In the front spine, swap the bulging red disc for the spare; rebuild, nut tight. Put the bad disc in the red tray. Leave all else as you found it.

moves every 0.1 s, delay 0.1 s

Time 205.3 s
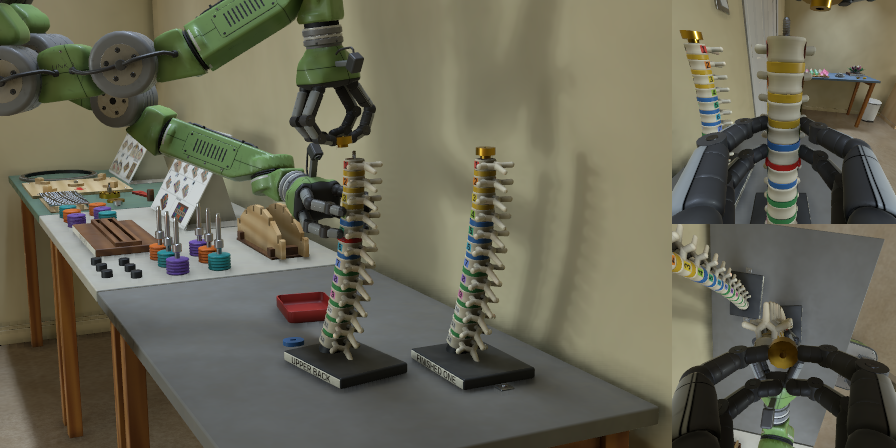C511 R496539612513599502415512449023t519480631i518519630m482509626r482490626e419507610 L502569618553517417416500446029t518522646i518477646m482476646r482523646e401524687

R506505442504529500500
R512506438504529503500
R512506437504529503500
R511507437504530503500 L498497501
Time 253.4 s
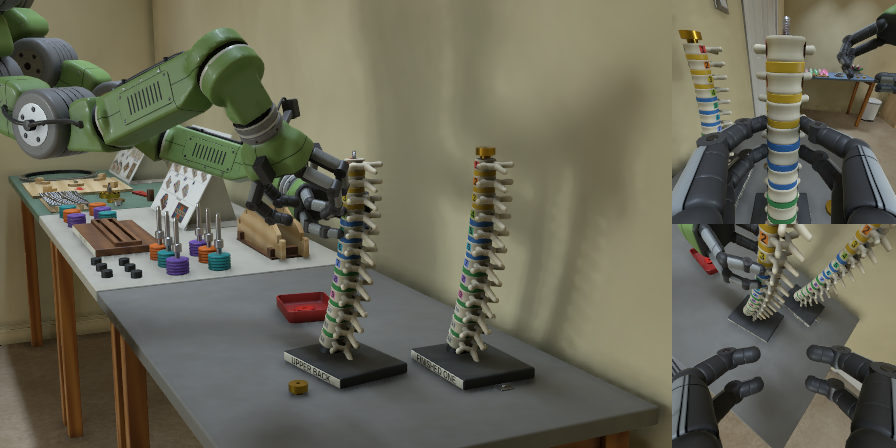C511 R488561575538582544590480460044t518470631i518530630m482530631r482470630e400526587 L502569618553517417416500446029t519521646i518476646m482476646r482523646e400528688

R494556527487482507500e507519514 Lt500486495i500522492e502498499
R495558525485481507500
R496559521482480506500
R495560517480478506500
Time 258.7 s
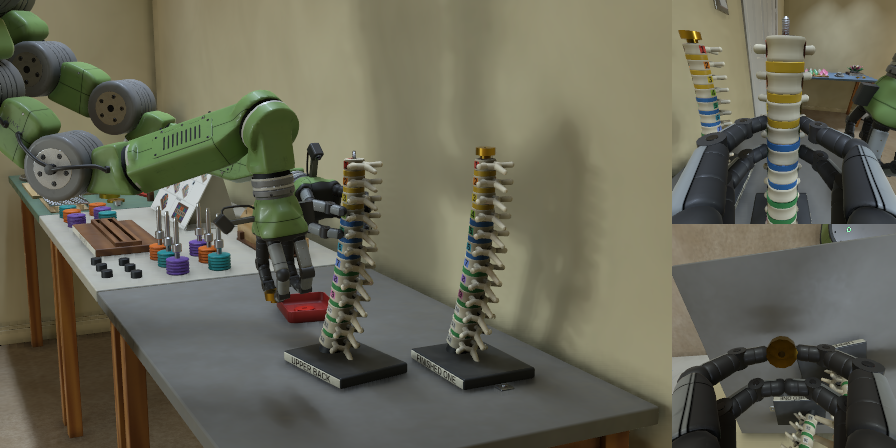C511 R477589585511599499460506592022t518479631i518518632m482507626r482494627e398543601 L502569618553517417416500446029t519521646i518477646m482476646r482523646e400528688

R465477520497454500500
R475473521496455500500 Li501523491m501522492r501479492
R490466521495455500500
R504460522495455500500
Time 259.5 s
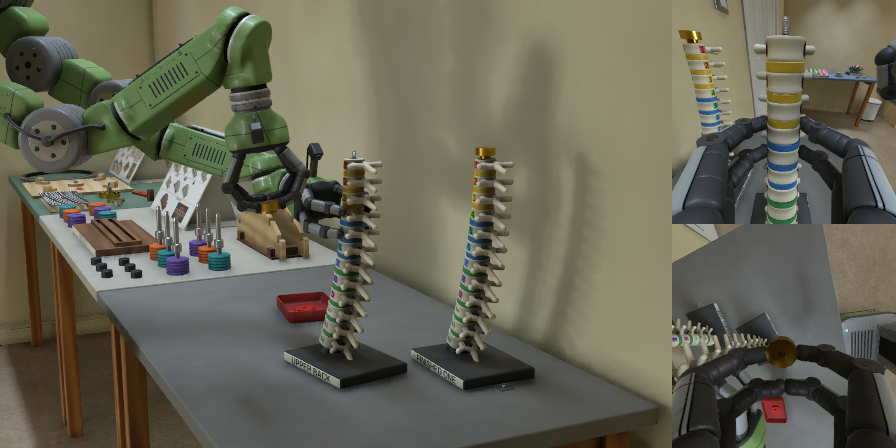C511 R474559602514599500403514480022t518479631i518518632m482507627r482494627e394534606 L502569618553517417416500446029t519521646i518477646m482476646r482523646e400528688

R536450521495461498500
R535453521496464499500
R533466524497473504500e537451510 Le502500500
R529482526498484510500
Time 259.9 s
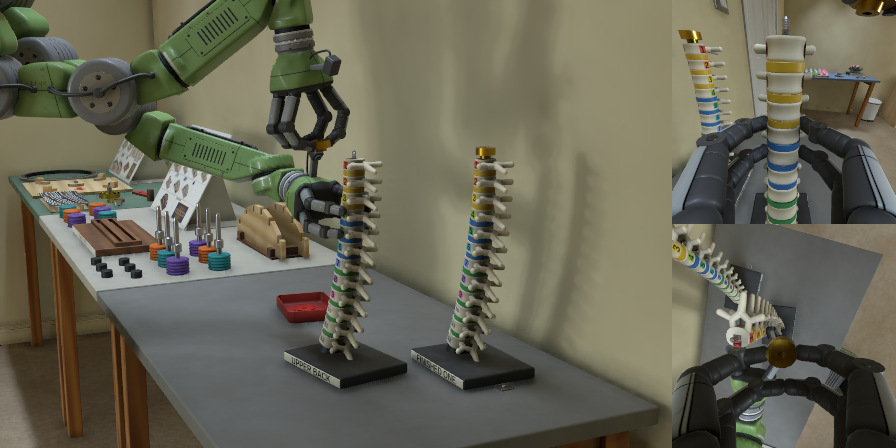C511 R490539612514599501429511430022t518479631i518518632m482507627r482494627e412517608 L502569618553517417416500446029t519521646i518477646m482476646r482523646e400528688

R520493521499493510500
R511499514500498507500
R503500507500500503500
hold
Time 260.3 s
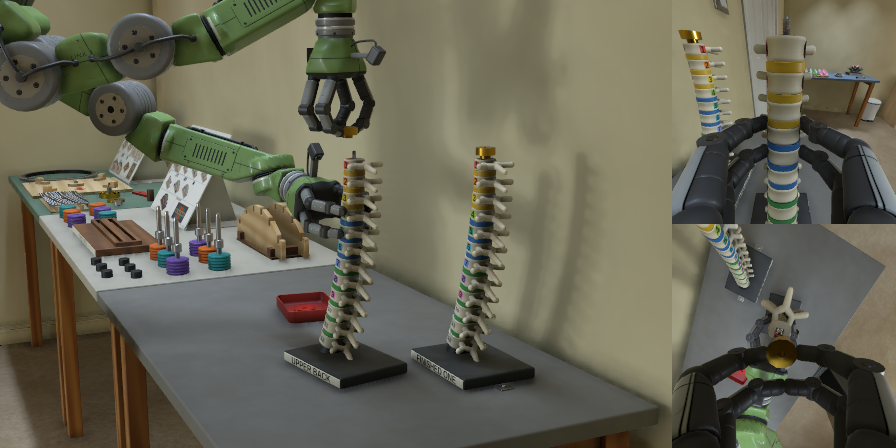C511 R498536620500600500436500423022t518479631i518518632m482507627r482494627e425501613 L502569618553517417416500446029t519521646i518477646m482477646r482523646e399528688

hold
hold
hold
hold
hold
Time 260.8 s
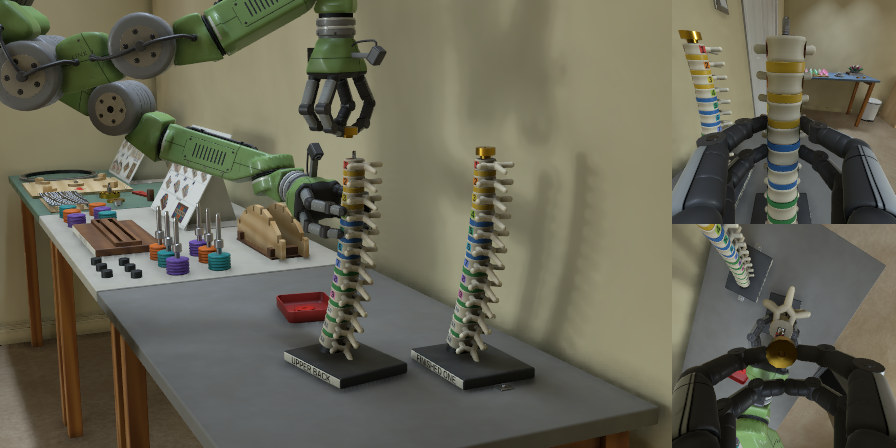C511 R498536620500600500436500423022t518479631i518518632m482507627r482494627e425501613 L502569618553517417416500446029t519521646i518477646m482476646r482523646e399528688

R498500500
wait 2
Lt499486495i501522492m501522492r501479493
Rt500507497i500487493
R500500500
R501501499
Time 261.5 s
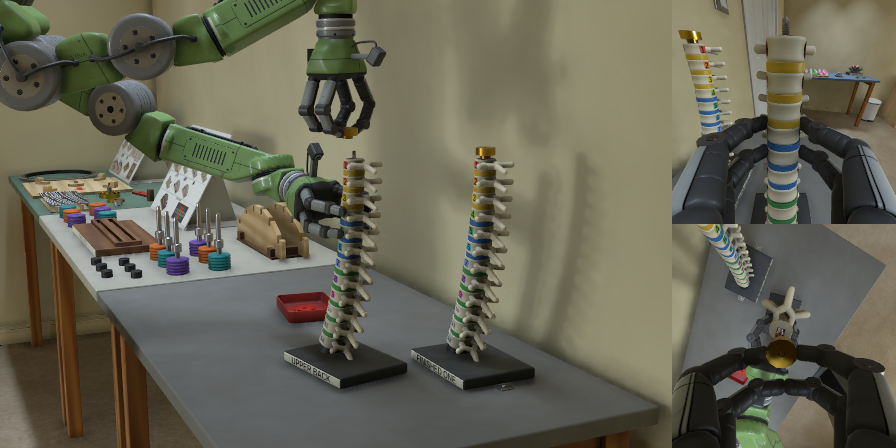C511 R497536620500600500436500423022t518479631i518518632m482507627r482494627e425501613 L502569618553517417416500446029t518522646i518477646m482476646r482523646e399528688

R503504498
R504508498
R503510498
R501510499
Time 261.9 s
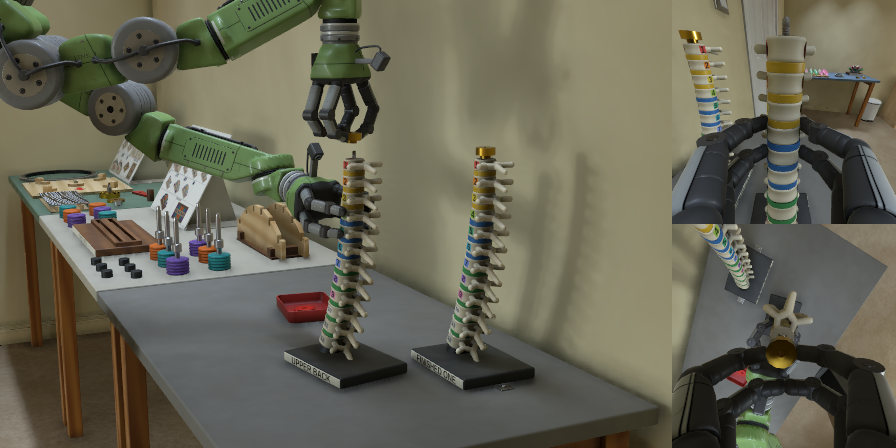C511 R499539619500600500436500423022t518479631i518517631m482507627r482494627e427503613 L502569618553517417416500446029t518522646i518477646m482476646r482523646e400528688

R499508500
R498506500
R498503501
hold
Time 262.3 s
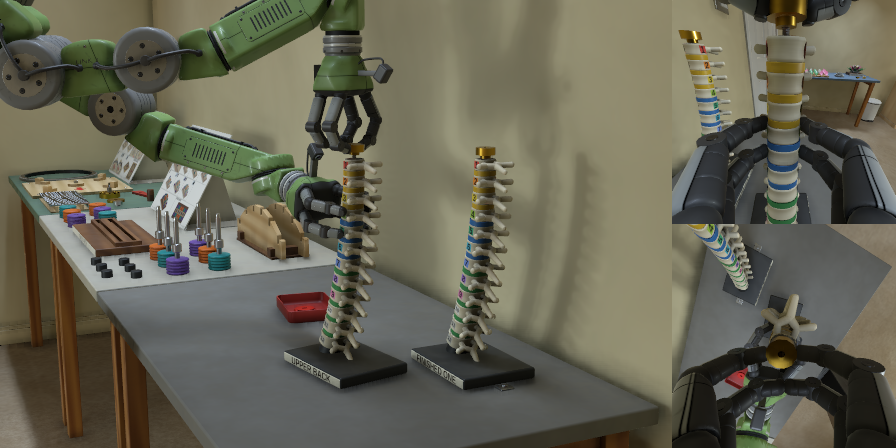C511 R500543618500600500436500423022t518479631i518517631m482507627r482494627e427506612 L502569618553517417416500446029t518522646i518477646m482476646r482523646e399528688

hold
R500499502500512500500
R502499503500526500500
R505499504500540500500
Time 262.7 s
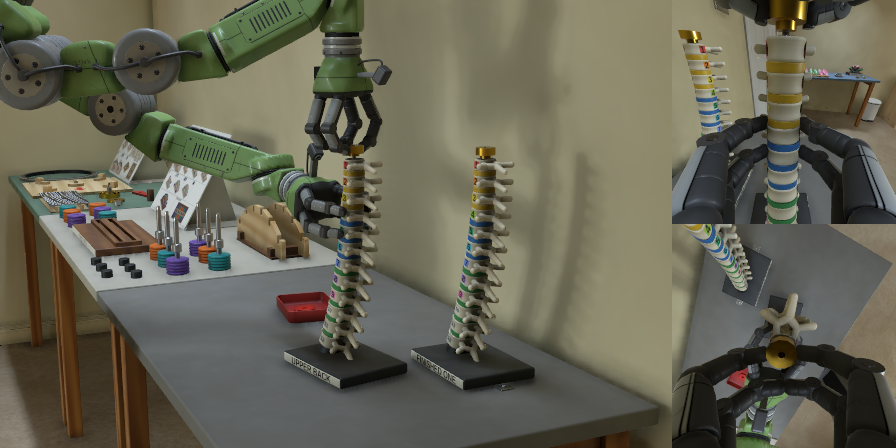C511 R500543619500600500431500428022t518479631i518517631m482507627r482494627e427506613 L502569618553517417416500446029t518522646i518477646m482476646r482523646e400528688

R507499504500551500500
R508499503500556500500
R509499500500557500500t501508496i499486493
R508499498500557500500
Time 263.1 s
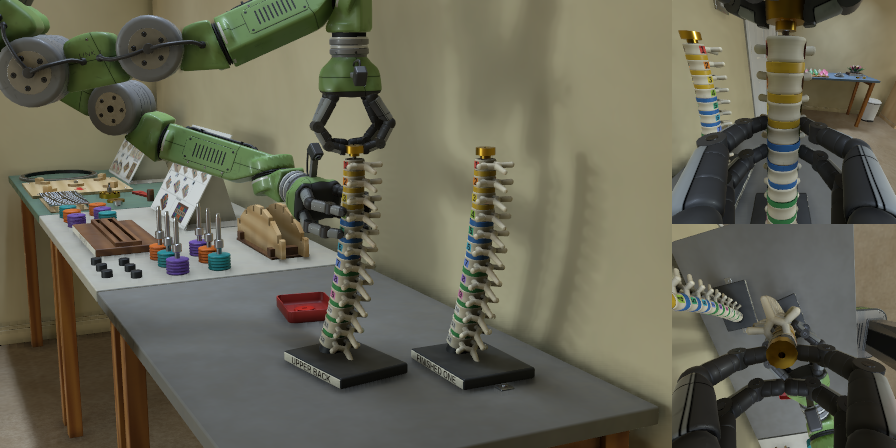C511 R503543620500600500400500490022t518479631i518518631m482507627r482494627e428501613 L502569618553517417416500446029t518522646i518477646m482476646r482523646e400528688

R508499496500557500500e508489499
R506499494500557500500e509496498
R504499492500557500500e507498497
R503499491500557500500e506498496
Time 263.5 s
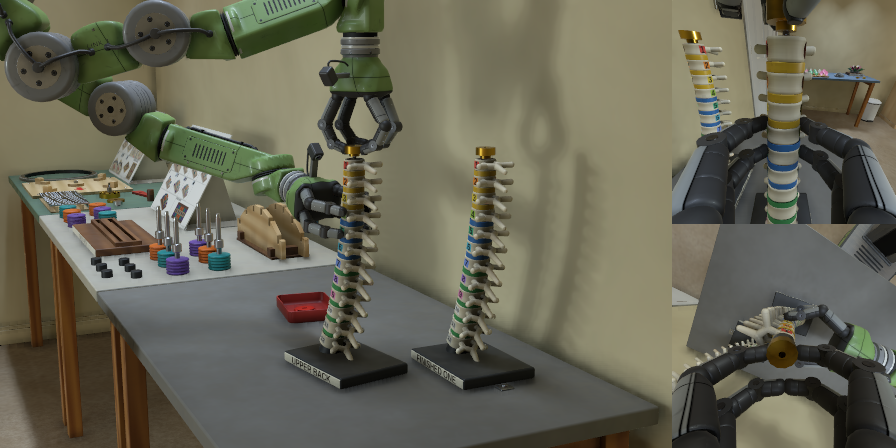C511 R507543619500600500428500569022t519480631i518518631m482507627r482494627e431496613 L502569618553517417416500446029t518522646i518477646m482477646r482523646e399528688

R500499490500558500500e504500496
R498499490500557500500e502501496
R496499491500557500500e500500496
R494499492500557500500e499501496
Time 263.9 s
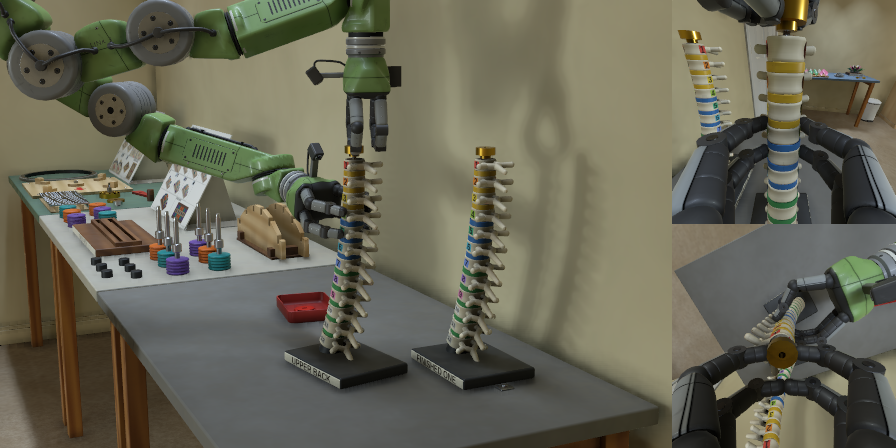C511 R509543616500600500505500600022t519480631i518518631m482507627r482494627e432496611 L502569618553517417416500446029t518522646i518477646m482477646r482523646e399528688

R492499493500557500500e498503497
R491499494500557500500e496502497 Le503499500
R490499496500557500500e495502498
R488499498500557500500e494504499
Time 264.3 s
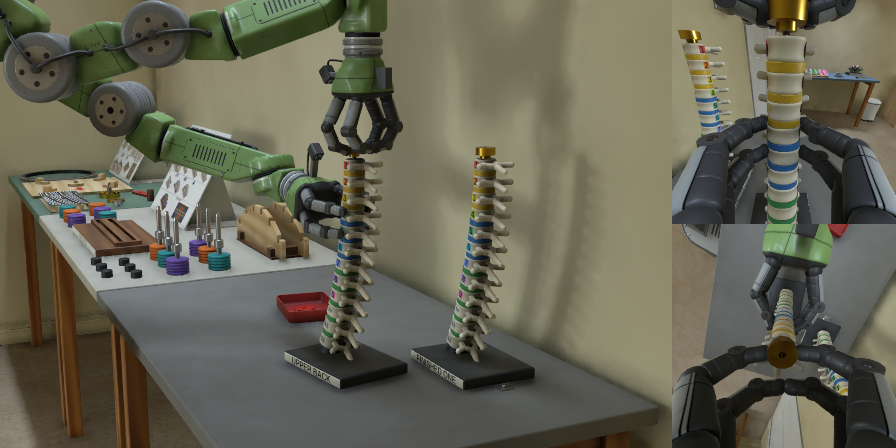C511 R507543612500600500579500561022t519480631i518518631m482507627r482494627e431496610 L502569618553517417416500446029t518522646i518477646m482477646r482523646e399529688

R488499500500557500500e494502500 Le503499499
R488499503500557500500e494501501
R489499505500557500500t499507497e494503502
R490499507500557500500
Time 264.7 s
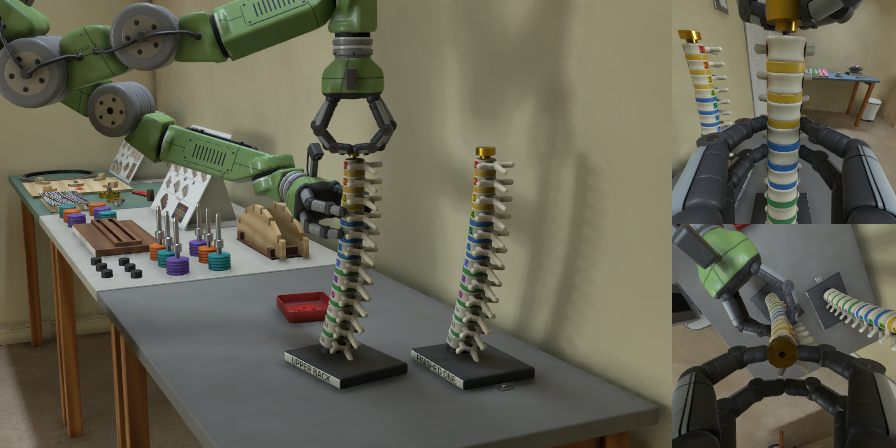C511 R503543611500600500598500480022t519480630i518518631m482507627r482494627e427497609 L502569618553517417416500446029t518522646i518477646m482476646r482523646e399529688

R491499508500557500500e496499503
R493499510500558500500e498503503
R495499510500557500500e500503504
R497499511500557500500e501498504
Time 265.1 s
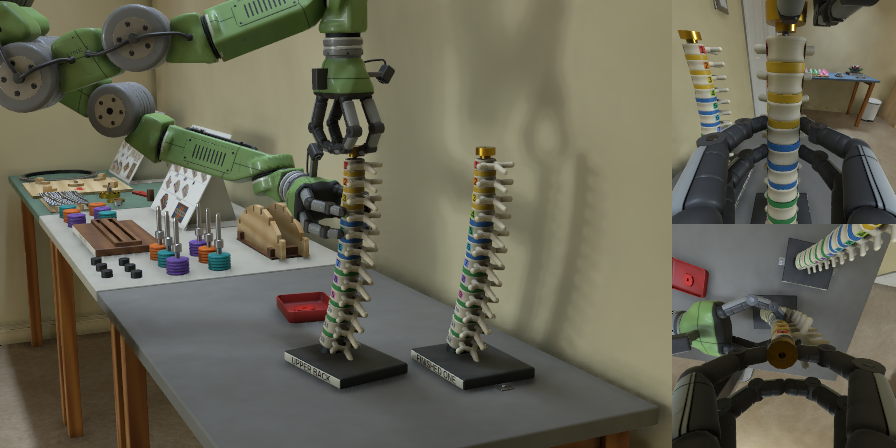C511 R500543613500600500548500412022t518480631i518518631m482507627r482494627e424498610 L502569618553517417416500446029t518522646i518477646m482476646r482523646e399529688

R499499511500553500500e502498504
R500499507500533500500e503499502
R500499504500512500500
hold
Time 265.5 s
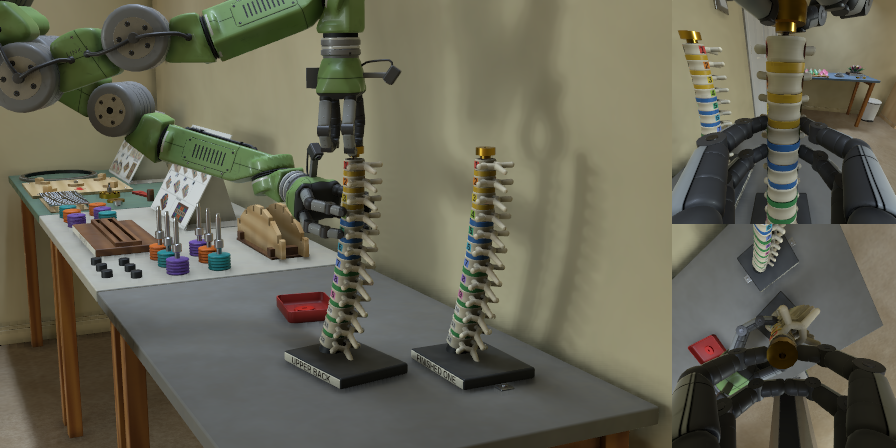C511 R499543616500600500479500402022t518480631i518518631m482507627r482494627e424498611 L502568618553517417416500446029t518522646i518477646m482476646r482523646e399529688

hold
R499499501500500500500
hold
hold
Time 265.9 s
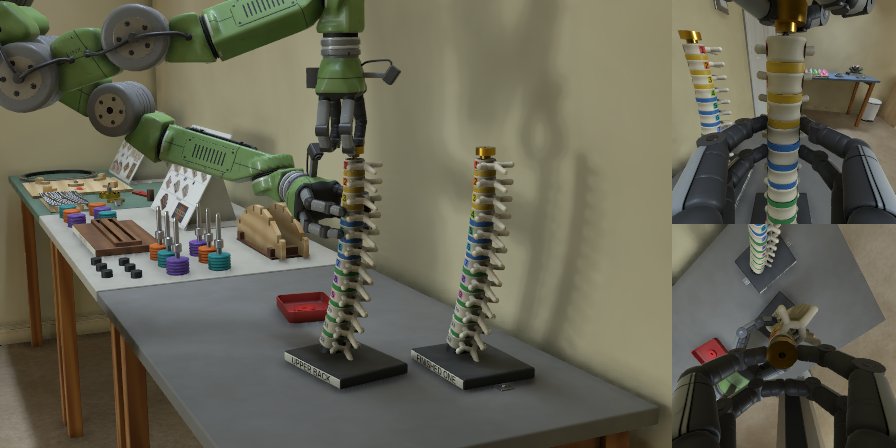C511 R499543616500600500477500403022t518480631i518518631m482507627r482494627e424498612 L502568618553517417416500446029t518522646i518477646m482476646r482523646e399529688

hold
Rt500506498i500488494
R500500501t500502499i500495498m500499500r500501500
R500500501500499500500t500499500i500500501m500501500r500499500
R500500501500495500500i500501500
R499500498500476500500t500498500i500501500m500502500r500498500
R499499494500455500500t500498500i500502499m500503500r500497500
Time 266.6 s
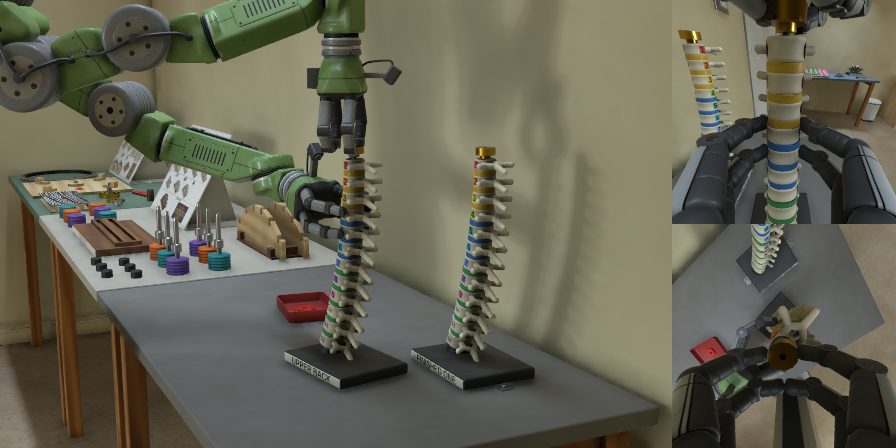C511 R500544616500600500484500401026t518478631i518520632m482508627r482493627e424498611 L502569618553517417416500446029t518522646i518477646m482476646r482523646e399529688

R500499493500445500500t500495499i500503499m500505500r500495500
R501499493500443500500t500493500i500508498m500514502r500485502
R503499493500443500500t500496500i500506499m500514503r500486503e507502497
R504499494500444500500t501500500i500503500m500512503r500488503e508498498
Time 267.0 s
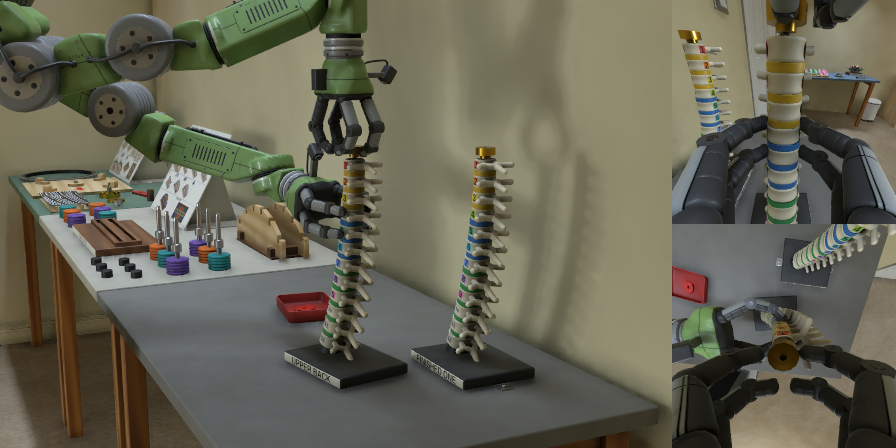C511 R500544613500600500561500421037t518472631i518525631m482516628r482483628e425501610 L502569618553517417416500446029t518522646i518477646m482476646r482523646e399529688

R505499496500444500500i500499500e509499499
R506499498500444500500t500502500e510499499
R507498500500444499500
R507499502500444499500t500501500
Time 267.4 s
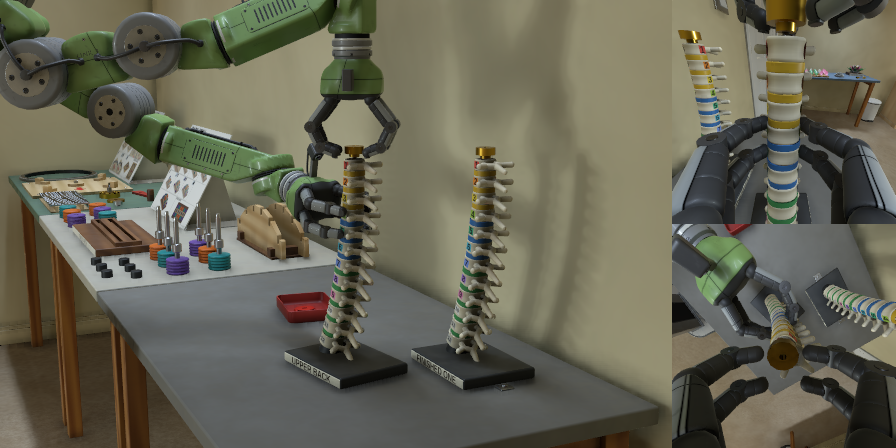C511 R504543611500600500600500493037t518473631i518526631m482525630r482475630e428501609 L502569618553517417416500446029t518522646i518477646m482476646r482523646e399529688

R506499503500444500500
R506499504500444500500e509497502
R505499506500444499500e507496503
R503499508500443499500e506499504
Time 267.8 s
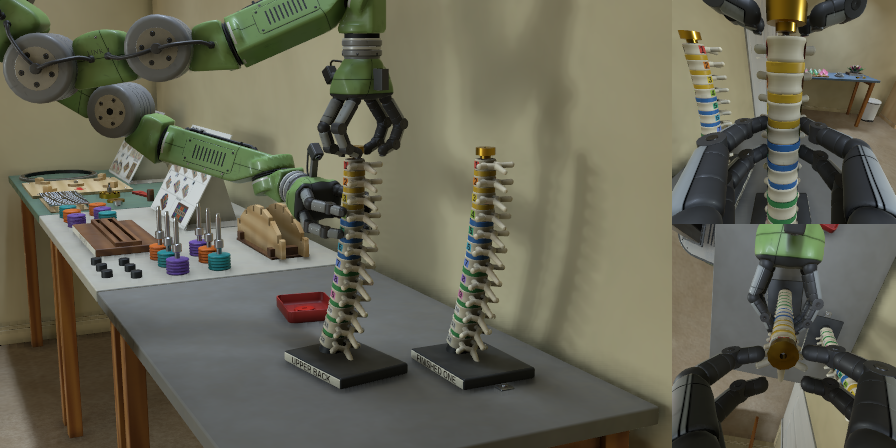C511 R507544612499600500571500570036t519474631i518526631m482525630r482475630e432501610 L502569618553517417416500446029t518522646i518477646m482476646r482523646e399529688

R502499509500444499500e505501505
R500499509499444500500e505502505 Le502499500
R498498509499444500500e502500505
R497499509500444500500e500500504
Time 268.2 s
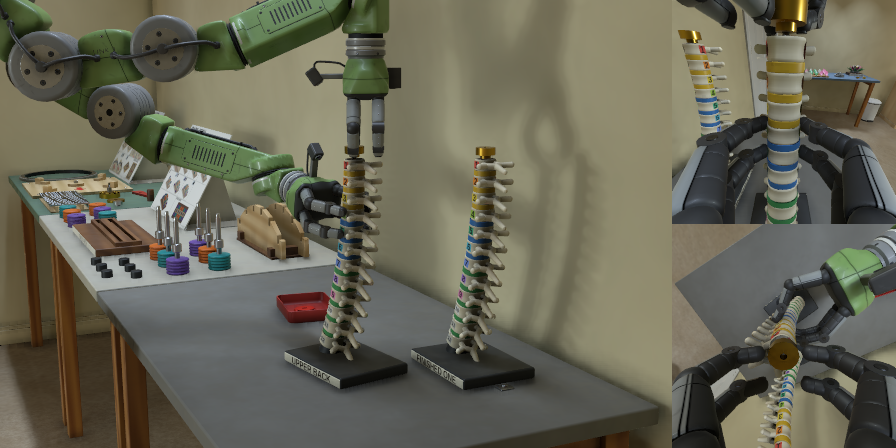C511 R508544616500600500494500600036t519474631i518526631m482525630r482475630e434502611 L502569618553517417416500446029t518522646i518477646m482476646r482523646e399529688

R495499508500444500500e499499503
R493499508500444500500e497500503
R492499507500444500500e496501503
R491499505500444500500e495501502
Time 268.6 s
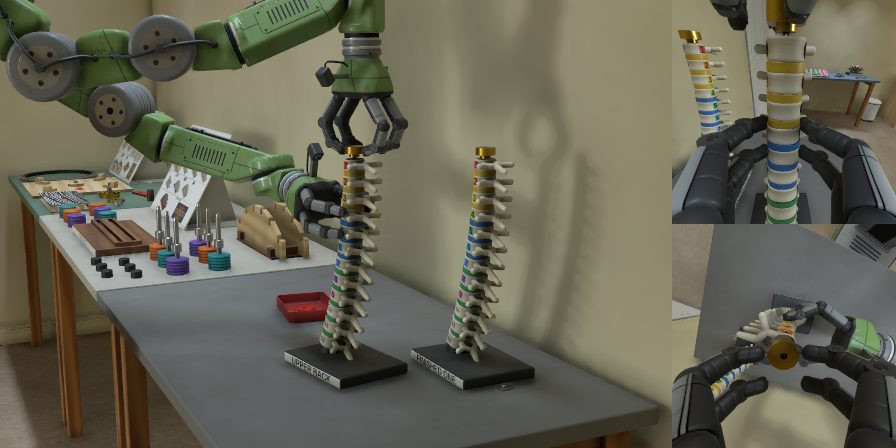C511 R507543619500600500421500562036t519474631i518526631m482525630r482475630e432501613 L502569618553517417416500446029t518522646i518477646m482476646r482523646e399529688

R491499503500444500500e494501501
R490499501500444500500e493500500
R490499500500443500500e494501499 Le501502500
R490499499500447500500
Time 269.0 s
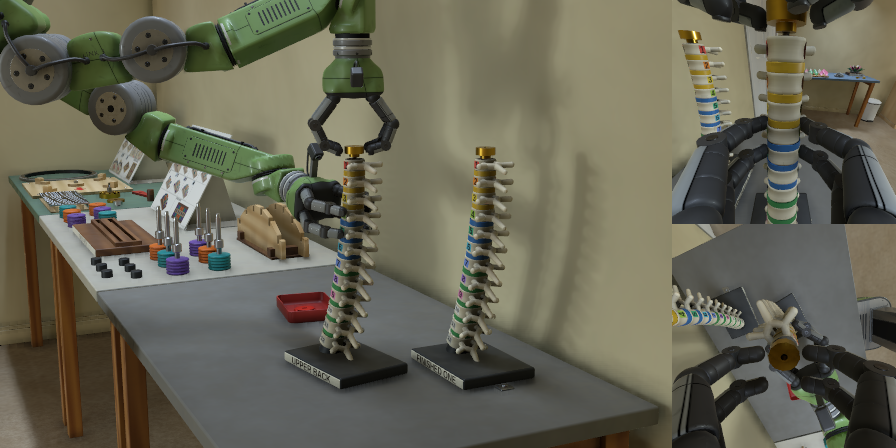C511 R503543620500600500402500482036t519474631i518526631m482525630r482475630e429502613 L502568618553517417416500446029t518522646i518477646m482476646r482523646e400528688

R493500499500468500500
R497499499500489500500
R499499500
hold
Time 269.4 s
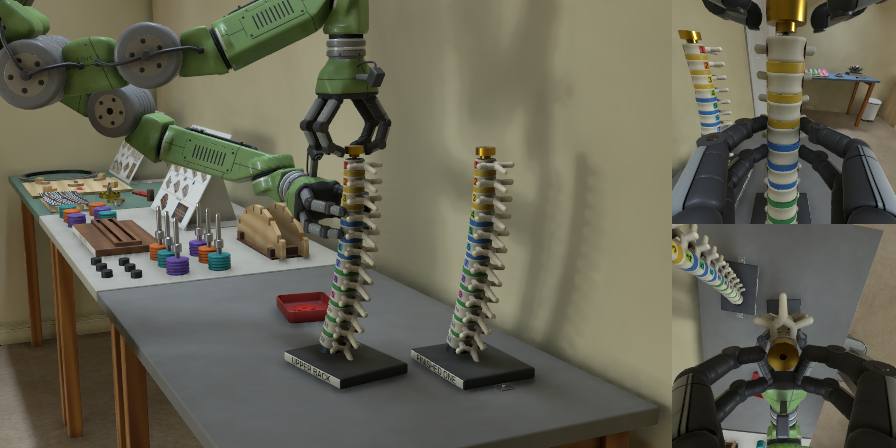C511 R501544619500600500417500444036t519474631i518526631m482525630r482475630e427504613 L502569618553517417416500446029t518522646i518477646m482476646r482523646e399529688

Rt500503500i500497500m500498500r500502500
Rt500505500i500495500m500496500r500505500
R498498500i500495500m500496500
Rt500503500i500495500m500496500r500505500
